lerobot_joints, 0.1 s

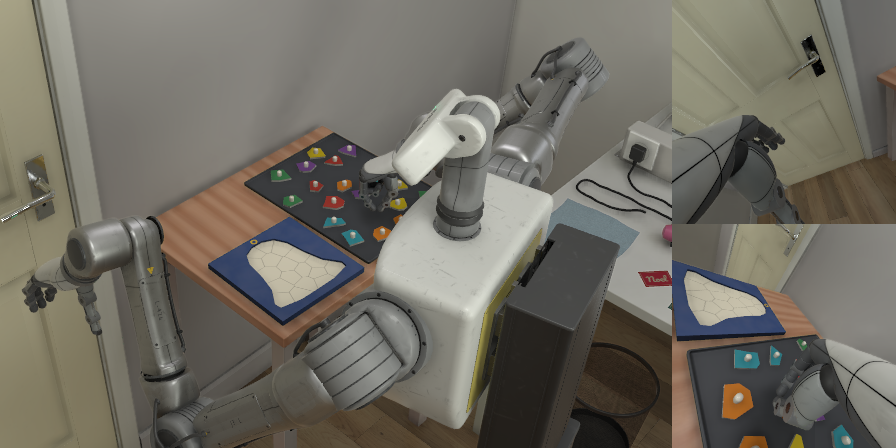R joints -7 99 -38 118 50 -11 31, 443 -521 44, 0 0 -100, 93 37 0, 0, tips 17 40 132, 19 57 132, 7 47 78, -11 43 70. L joints 37 12 -6 117 9 -115 20, 635 225 224, 0 0 -100, -100 0 0, 104, tips 9 10 133, 25 -112 135, 6 -113 135, -11 -113 131. Torso joints 739. Base. Camera -297 971 1341, 38 -68 -63, -86 -51 3
{"right_j1.pos": -7.2, "right_j2.pos": 98.7, "right_j3.pos": -38.1, "right_j4.pos": 118.0, "right_j5.pos": 49.5, "right_j6.pos": -10.7, "right_j7.pos": 30.8, "right_grip.pos": 0, "right_thumb_x.pos": 17.1, "right_thumb_y.pos": 40.3, "right_thumb_z.pos": 131.6, "right_index_x.pos": 18.8, "right_index_y.pos": 56.6, "right_index_z.pos": 131.9, "right_middle_x.pos": 6.7, "right_middle_y.pos": 47.2, "right_middle_z.pos": 78.1, "right_ring_x.pos": -10.8, "right_ring_y.pos": 43.2, "right_ring_z.pos": 69.8, "left_j1.pos": 37.3, "left_j2.pos": 11.6, "left_j3.pos": -5.6, "left_j4.pos": 117.4, "left_j5.pos": 8.8, "left_j6.pos": -115.4, "left_j7.pos": 19.9, "left_grip.pos": 100, "left_thumb_x.pos": 8.8, "left_thumb_y.pos": 9.9, "left_thumb_z.pos": 133.1, "left_index_x.pos": 24.9, "left_index_y.pos": -112.5, "left_index_z.pos": 134.8, "left_middle_x.pos": 6.5, "left_middle_y.pos": -112.5, "left_middle_z.pos": 135.3, "left_ring_x.pos": -11.4, "left_ring_y.pos": -113.1, "left_ring_z.pos": 131.3, "t1.pos": 739.4, "forward.pos": 0.0, "left.pos": 0.0, "turn_left.pos": 0.0}

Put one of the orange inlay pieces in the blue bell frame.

{"right_j1.pos": -12.8, "right_j2.pos": 101.0, "right_j3.pos": -33.1, "right_j4.pos": 120.1, "right_j5.pos": 45.2, "right_j6.pos": -10.0, "right_j7.pos": 36.1, "right_grip.pos": 4, "right_thumb_x.pos": 16.1, "right_thumb_y.pos": 32.3, "right_thumb_z.pos": 134.6, "right_index_x.pos": 16.8, "right_index_y.pos": 68.6, "right_index_z.pos": 135.9, "right_middle_x.pos": 6.8, "right_middle_y.pos": 47.2, "right_middle_z.pos": 80.1, "right_ring_x.pos": -10.8, "right_ring_y.pos": 43.2, "right_ring_z.pos": 71.8, "left_j1.pos": 37.3, "left_j2.pos": 11.6, "left_j3.pos": -5.5, "left_j4.pos": 117.5, "left_j5.pos": 8.8, "left_j6.pos": -115.4, "left_j7.pos": 19.9, "left_grip.pos": 100, "left_thumb_x.pos": 8.8, "left_thumb_y.pos": 9.9, "left_thumb_z.pos": 133.1, "left_index_x.pos": 24.9, "left_index_y.pos": -112.5, "left_index_z.pos": 134.8, "left_middle_x.pos": 6.5, "left_middle_y.pos": -112.5, "left_middle_z.pos": 135.3, "left_ring_x.pos": -11.4, "left_ring_y.pos": -113.1, "left_ring_z.pos": 131.3, "t1.pos": 739.5, "forward.pos": 0.0, "left.pos": -0.2, "turn_left.pos": 0.0}
